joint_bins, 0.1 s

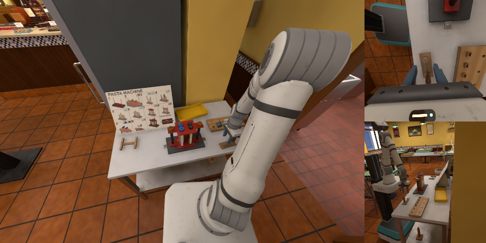R joints 22 19 132 0 29 55, 410 -144 97, 0 0 -100, 98 21 0, 42. Torso joints 532. Base. Camera 2 147 721, 66 -3 -75, -4 -100 0

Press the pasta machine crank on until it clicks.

128 128 128 128 128 128 98 128 128 128 128
